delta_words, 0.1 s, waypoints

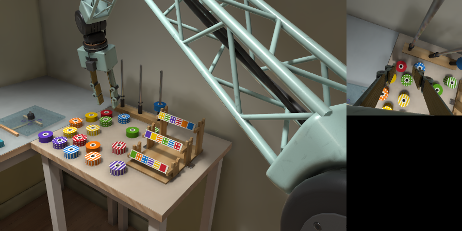R -245 509 1133, 10 98 19, 93 -2 -38, 60. Base. Camera 596, 3 44 90, 100 -7 0

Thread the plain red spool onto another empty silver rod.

R left 10 down 20 away 7 tipaway 3 cw 1 B500500500
